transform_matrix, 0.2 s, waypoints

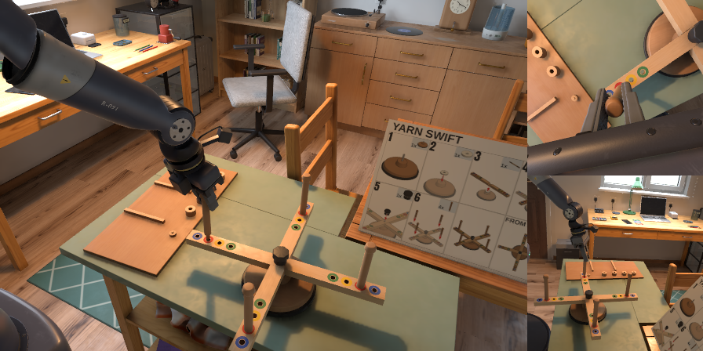R 489 -149 187, 30 -8 -95, -24 -97 0, 20. Base. Camera -12 -517 682, 74 35 -57, 45 -89 2
matrix: 0.922 -0.243 0.300 0.489 -0.230 -0.970 -0.077 -0.149 0.310 0.002 -0.951 0.187; gripper: 0.020
base: 0.000 0.000 0.000

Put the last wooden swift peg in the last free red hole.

matrix: 0.923 -0.242 0.300 0.489 -0.229 -0.970 -0.077 -0.148 0.310 0.002 -0.951 0.182; gripper: 0.001
